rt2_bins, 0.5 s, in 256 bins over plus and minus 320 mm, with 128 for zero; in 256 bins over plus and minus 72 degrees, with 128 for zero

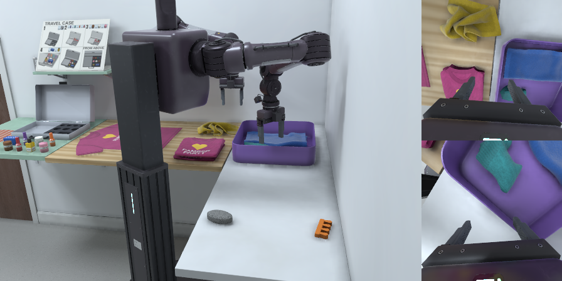R 374 -223 127, 1 -3 -100, 98 -22 2, 95. L 504 92 202, 0 0 -100, 51 -86 0, 74. Base. Camera -859 -1077 645, 68 66 -33, 69 -73 -4

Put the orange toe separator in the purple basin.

0 108 71 122 128 123 50 25 128 128 128 128 128 128 82 128 128 128
